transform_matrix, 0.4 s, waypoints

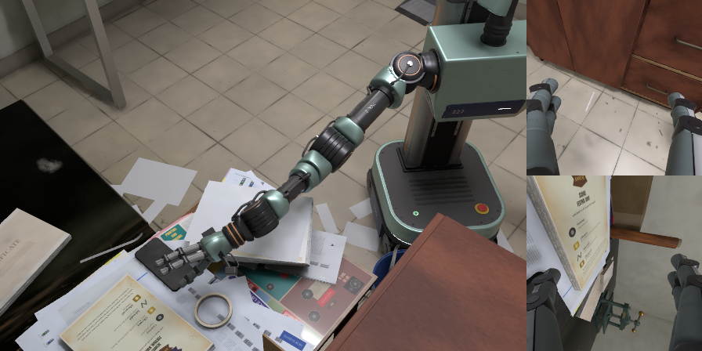R 614 -881 719, 41 -87 -28, 27 -18 95, 126, tips 0 -75 145, 12 75 146, -12 74 147. L 626 252 494, 77 -40 -50, -42 -91 8, 126, tips 0 75 145, 12 -74 147, -12 -74 147. Camera 1252 -683 1760, -66 2 -75, 6 100 -3
right matrix: 0.873 0.271 0.405 0.614 0.459 -0.176 -0.871 -0.881 -0.165 0.946 -0.278 0.719; gripper: 0.126; thumb: 0.000 -0.075 0.145; index: 0.012 0.075 0.146; middle: -0.012 0.074 0.147
left matrix: 0.485 -0.415 0.769 0.626 -0.144 -0.906 -0.398 0.252 0.862 0.082 -0.500 0.494; gripper: 0.126; thumb: 0.000 0.075 0.145; index: 0.012 -0.074 0.147; middle: -0.012 -0.074 0.147

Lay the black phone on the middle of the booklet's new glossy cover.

right matrix: 0.873 0.271 0.404 0.613 0.458 -0.176 -0.871 -0.881 -0.165 0.946 -0.278 0.711; index: 0.012 0.074 0.147
left matrix: 0.483 -0.415 0.771 0.627 -0.144 -0.906 -0.398 0.252 0.864 0.082 -0.498 0.486
